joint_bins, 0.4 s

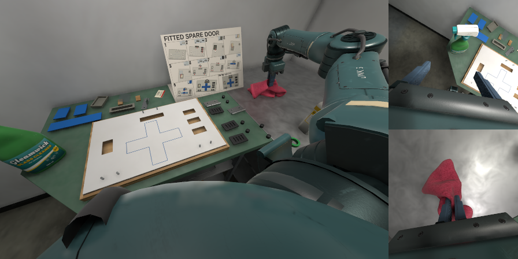R joints 106 67 -121 45 -89 85 -82, 420 -694 65, -14 -22 -96, -86 52 1, 8. L joints 140 68 -99 120 -80 99 -122, 396 302 309, 46 7 -88, 14 -99 -1, 105. Torso joints 305. Base. Head -31 49. Camera 96 -40 417, 56 -34 -76, -52 -86 0

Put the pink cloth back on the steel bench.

114 127 129 127 133 116 130 10 128 128 128 128 128 128 128 243 128 128 128 128 128 128
